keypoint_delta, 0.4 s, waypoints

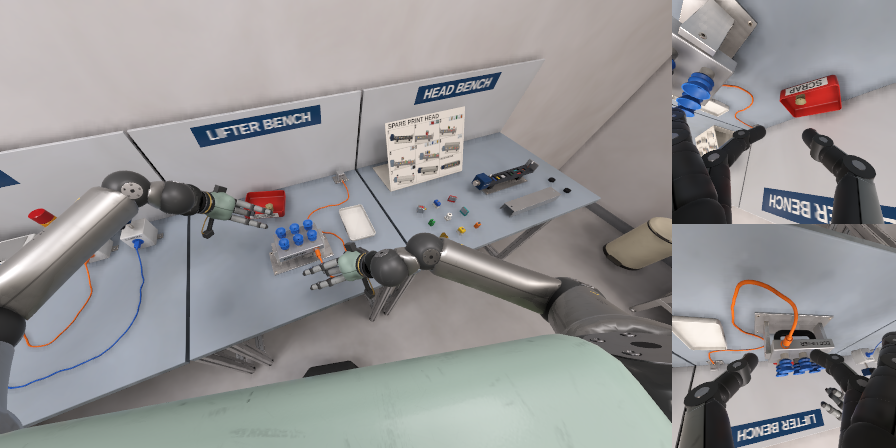R 4 598 320, -45 76 47, -78 -8 -62, 60, tips 0 -40 145, 23 103 129, 0 38 146, -23 103 129. L -302 550 482, 26 79 55, -91 0 42, 41, tips 0 30 145, 23 -103 129, 0 -29 147, -23 -103 129. Base. Camera 756, 0 79 61, 100 0 0

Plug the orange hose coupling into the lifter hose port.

done
